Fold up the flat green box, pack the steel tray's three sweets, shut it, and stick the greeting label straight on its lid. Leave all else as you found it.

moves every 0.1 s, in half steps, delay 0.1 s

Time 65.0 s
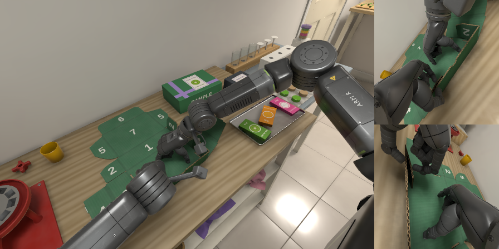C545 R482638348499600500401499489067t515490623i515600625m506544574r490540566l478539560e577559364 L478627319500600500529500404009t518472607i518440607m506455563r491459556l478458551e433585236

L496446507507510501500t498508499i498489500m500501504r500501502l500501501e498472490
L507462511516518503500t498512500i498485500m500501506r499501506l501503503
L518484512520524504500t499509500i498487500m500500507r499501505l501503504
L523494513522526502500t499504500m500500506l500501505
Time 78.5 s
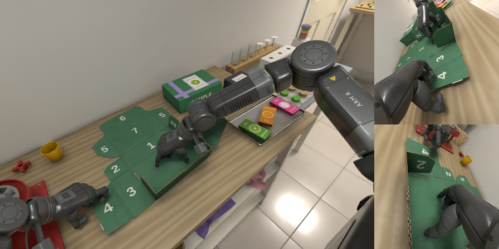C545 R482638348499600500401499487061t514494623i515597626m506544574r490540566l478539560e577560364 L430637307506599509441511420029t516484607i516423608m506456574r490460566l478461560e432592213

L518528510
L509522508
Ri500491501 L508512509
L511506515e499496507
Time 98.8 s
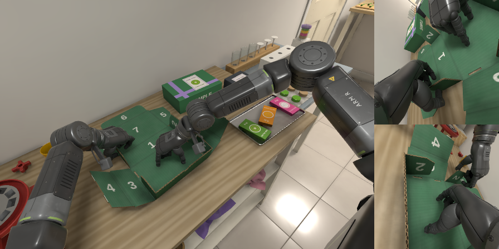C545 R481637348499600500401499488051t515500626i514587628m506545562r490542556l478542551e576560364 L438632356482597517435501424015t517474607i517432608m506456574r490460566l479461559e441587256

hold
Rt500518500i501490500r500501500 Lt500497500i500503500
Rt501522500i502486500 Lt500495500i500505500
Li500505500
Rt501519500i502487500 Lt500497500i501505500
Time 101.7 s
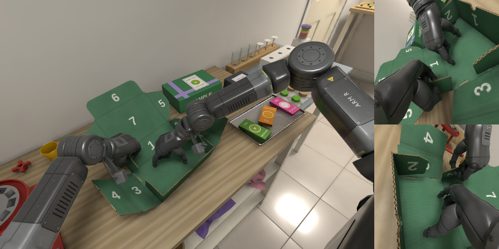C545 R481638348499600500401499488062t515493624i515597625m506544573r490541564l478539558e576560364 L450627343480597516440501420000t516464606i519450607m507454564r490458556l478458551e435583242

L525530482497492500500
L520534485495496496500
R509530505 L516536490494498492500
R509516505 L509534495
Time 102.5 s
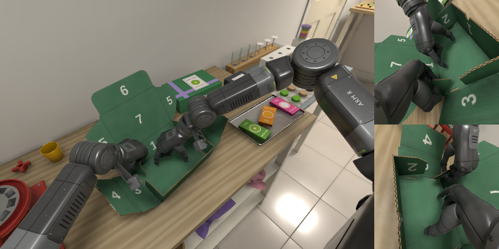C545 R482632348500600500401500488058t515497625i515596625m506544573r490541565l478539558e577558364 L456630340481597514444501417000t516464605i519450607m507454560r490457556l478458550e434583239

R530400489501510508500i500501500l501500501
R545432486502522517500
R558468480501528521500e574448486
R562500476499528523500e571490502
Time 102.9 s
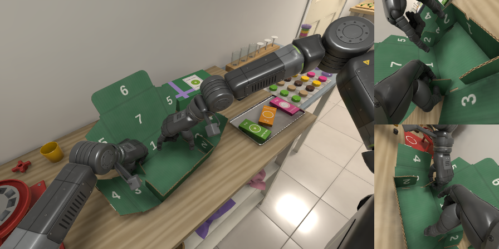C545 R488615347493600501400493496059t515496625i515597625m506544574r490541566l479539560e589546362 L456630340481597514444501417000t516464605i519450607m507454560r490457556l478458550e434582239

R553518476499526520500
R530544489499518514500
R508566499
R497554503500502500500e490540515
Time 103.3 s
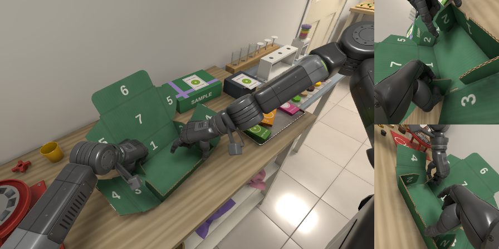C545 R498620342479598503403479514060t515496625i515597625m506544574r490541566l479539560e601549364 L456630339481597514444501417000t516464606i519450607m507454560r490457556l478458550e434582239

R496524502e493512505
R497502500
hold
hold
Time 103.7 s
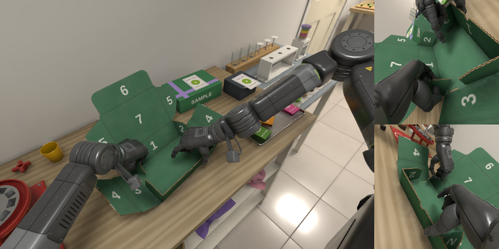C545 R498625342479598504403479514059t515496625i515597625m506544574r490541566l479539560e599555366 L456630339481597514444501417000t516464605i519450607m507454560r490457556l478458550e434582239

hold
hold
R499500502
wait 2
L502530491
L507534488
L510536485
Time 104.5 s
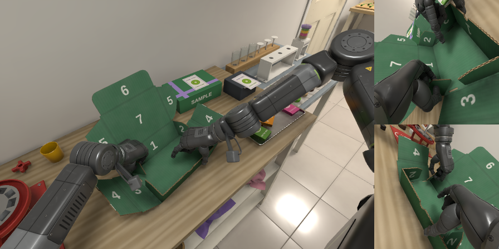C545 R498625343479598504403479514059t515496625i515597625m506544574r490541566l479539560e599555366 L456630339481597514444501417000t516464605i519450607m507454560r490457556l478458550e434583239

L510536485
L510534485
L511532486
L506530489
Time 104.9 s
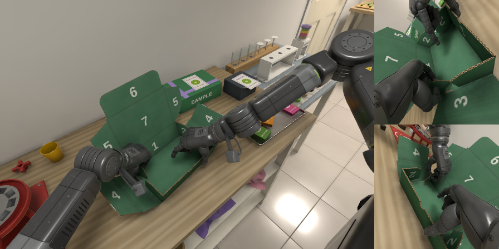C545 R498625343479598504403479514059t515496625i515597625m506544574r490541566l479539560e599555366 L458632337481597514444501417000t515465606i519450607m507455559r490457556l478458550e434583237

hold
L498522496
hold
hold
R501496508498492499500 L501522496
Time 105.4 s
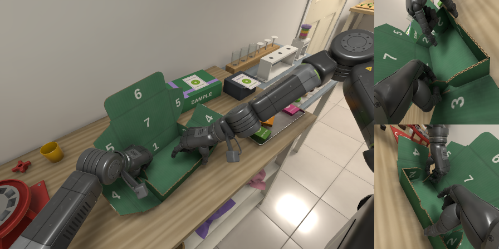C545 R498625343479598504403479514059t515496625i515597625m506544574r490541566l479539560e599555366 L459632336481597514444501417000t514465606i519450607m507455559r490457556l478458550e434583236

R500492518498486496500e506480492 L502524494
R494490523498492496500e501480493 L504526493
R485492521499500494500e490490497 L504524493
R480496518499504494500
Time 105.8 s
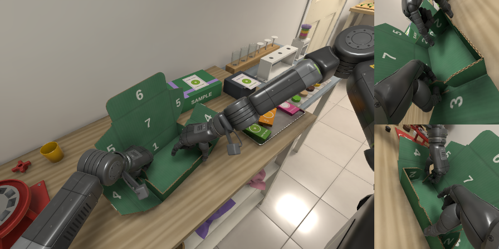C545 R498624345481598502402481508060t515496625i515597625m506544574r490541566l479539560e600552365 L460633336481597514444501417000t514465606i519450607m507455559r490457556l478458550e434584236

R482496516499504494500
R488498511498504496500t500501500
R492498506500502497500t500502500
R497500503
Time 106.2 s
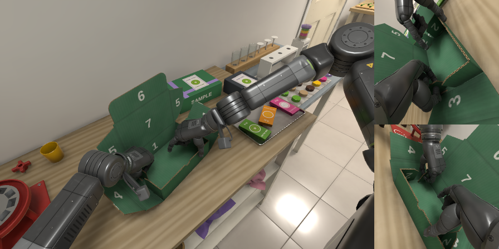C545 R495623349484599502402484511061t515495624i515597625m506544574r490541566l479539560e596550364 L460633335481597514444501417000t514465607i520450607m507455559r490457556l478458550e433584235

Rt500503500
Lt505483489i503512491
hold
Rt500503500
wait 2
R498498499t500502501
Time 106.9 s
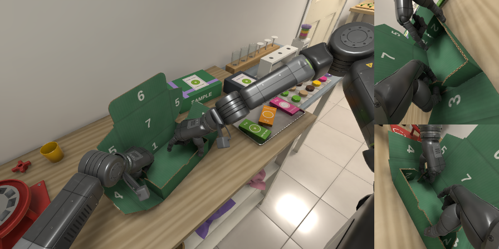C545 R494624349485599502402485511059t515497624i515597625m506544574r490541566l479539560e596550364 L460633335481597514444501417000t514465607i519450607m507455559r490457556l478458550e433584235

R500498497
hold
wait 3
R501500498
R505500497
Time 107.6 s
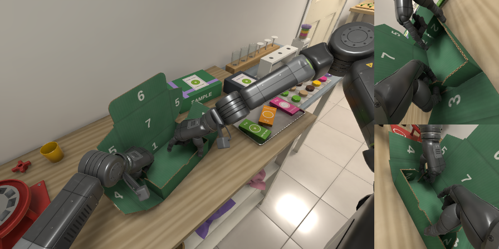C545 R494623349485599502402485511058t515497625i515597625m506544574r490541566l479539560e596550364 L460633335481597514444501417000t514465607i520450607m507455559r490457556l478458550e433584235

R507500495
R507500495
R504500495t500499500
R504500495
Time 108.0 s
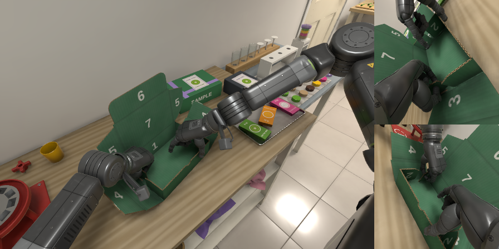C545 R496624348485599502402485511058t515498625i515597625m506544574r490541566l479539560e597550364 L460633335481597514444501417000t514465607i520450607m507455559r490457556l478458550e433584235

R504500495
R507502495
R508502494
R508500494
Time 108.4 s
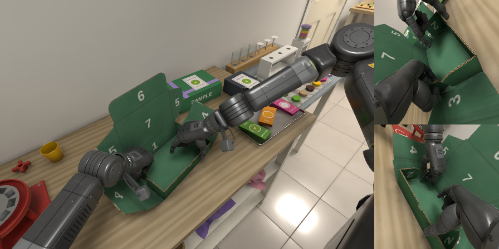C545 R497624347485599502402485511059t515496625i515597625m506544574r490541566l479539560e598551365 L460633335481597514444501417000t514465607i520450607m507455559r490457556l478458550e433584235

R505492494
R503460497
R499432502500498497500
R487438513501486493500e500472487
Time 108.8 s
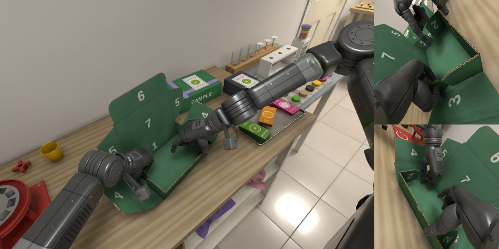C545 R498619346485599502402485511059t515497625i515597625m506544574r490541566l479539560e599549364 L460633335481597514444501417000t514465607i519450607m507455559r490457556l478458550e433584235

R475466524501472486500e477506502
R467494530501464483500
R465508530500462482500
R467524530501464483500
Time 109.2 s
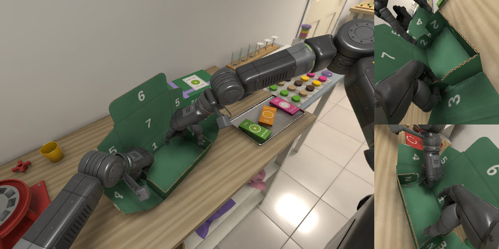C545 R493613350494600501400495493059t515497625i515597625m506544574r490541566l479539560e596548363 L460633335481597514444501417000t514465607i520450607m507455559r490457556l478458550e433584235

R471542526501466483500
R482572516500478490500
R492594506501490496500e475544508
R500590500
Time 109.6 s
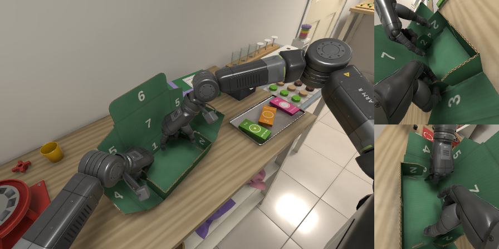C545 R489624355504600500404504474059t515497625i515597625m506544574r490541566l479539560e586559366 L460633335481597514444501417000t514465607i520451607m507455559r490457556l478458550e433584235

R501572498
R500546500
R500528500
R500516500
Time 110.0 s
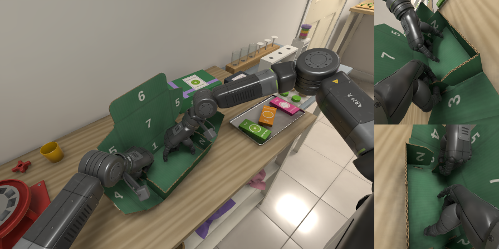C545 R489637355504600501404504473059t515497625i515597625m506544574r490541566l479539560e584566367 L460633335481597514444501417000t514465607i519450607m507455559r490457556l478458550e433584235

R501518498
R504518493500506497500 L498518499
R507518485501512496500 L498518499
R509518476499516494500i501502500e489468491
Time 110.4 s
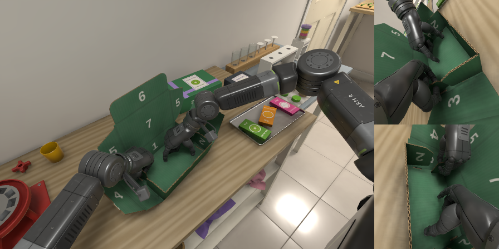C545 R488638354501600501403502475058t515497625i514596625m506544574r490541566l479539560e584567368 L460634335481597514444501417000t514465607i519451607m507455559r490457556l478458550e433584236

R509516471501518493500
R510516466501518493500i504500501
R508514465501518493500i505498501e483472489
R507514469498514493500e487490494
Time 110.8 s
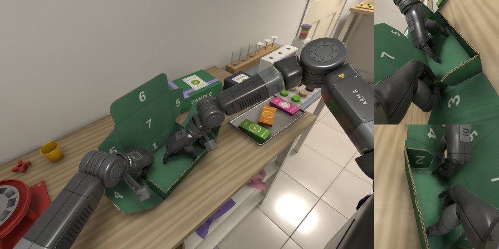C545 R490638349501600501401501489062t513496624i512601624m506544574r490541566l479539560e583559366 L460634335481597514444501417000t514465607i519451607m507455559r490457556l478458550e433584236

R505514475499510494500t503501500i506494502e491498498
R506514484499506494500i506493502e493502499
Rt504501500i506492502
Ri505491502
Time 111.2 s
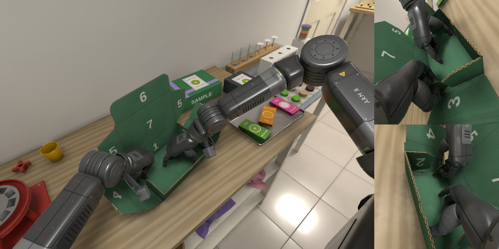C545 R490638346501600501400501496061t513496624i514602624m506544574r490541566l479539560e582557365 L460634335481597514444501417000t514465607i519451607m507455559r490457556l478458550e434584235

Rt505500500
R505514494i504490502
R505512491499492494500i503490503
R505512491499490494500t504500501
Ri503490503
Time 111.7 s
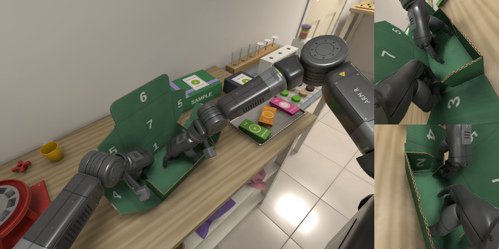C545 R490638346501600501400501496060t514497624i516600625m506544574r490541566l479539560e583557365 L460634335481597514444501417000t514465607i519451607m507455559r490457556l478458550e434584235

Ri502490502
R500500500500500500500t503499500 L500500500500500500500
hold
R500500500
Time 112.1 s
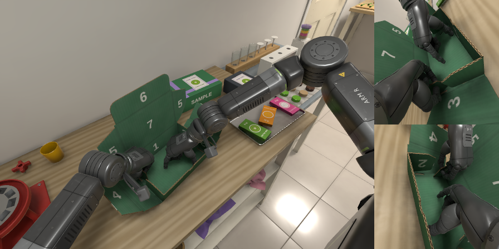C545 R490638346500600500400500492058t516497625i517596626m506544574r490541566l479539560e583558365 L460633335480597514444500417000t515465607i519451607m507455559r490457556l478458550e434584235

Ri500496500 L501504498t505480488i503514490
Rt498500500i499497500
Rt497500500i499499500
R507504495500492497500i499500500 L501508498
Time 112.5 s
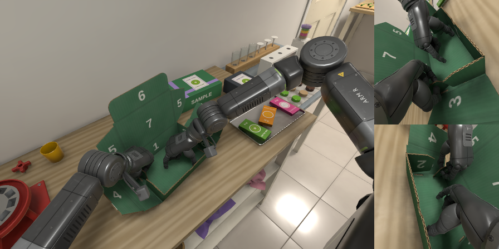C545 R489638346500600500400500492057t517496625i517593626m506544574r490541566l479539560e583558365 L460633335480597514444501417000t515464607i520450607m507455560r490457556l478458550e434583235

R509504492501482496500 L501514498497500497500
R510506488499474494500i499501500 L500520500495500496500
R510508485499472494500 L500526500494500495500
R509508486499468494500i501500500 L498526499
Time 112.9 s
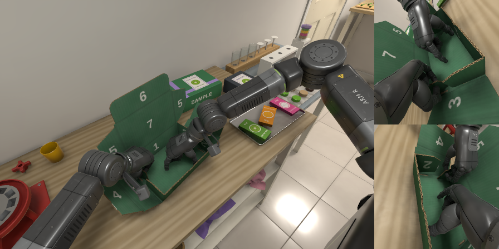C545 R490638345501600501402501482058t515496625i515595626m506544574r490541566l479539560e584560366 L460633335481597514444501417000t515464607i520450607m507455559r490457556l478458550e434584236

R506506487498466496500i502499500 L497526497i504515488
R504502485498466499500
R503500487498466499500i503498500
R502498488500464500500e493524502
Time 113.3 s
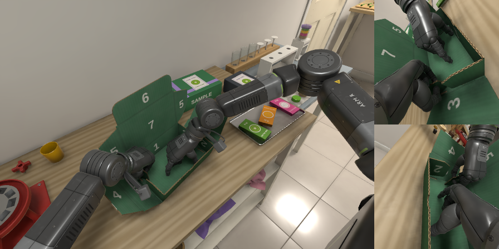C545 R491638342501600500408501461059t515496625i514597625m506544574r490541566l479539560e585567368 L461634335481597513444500417000t515465607i519451608m507455559r490457556l478458550e434584236

R499494489500464500500
R501494486500476500500
R503498484500494500500i499501500
R504500483500506500500i499502500
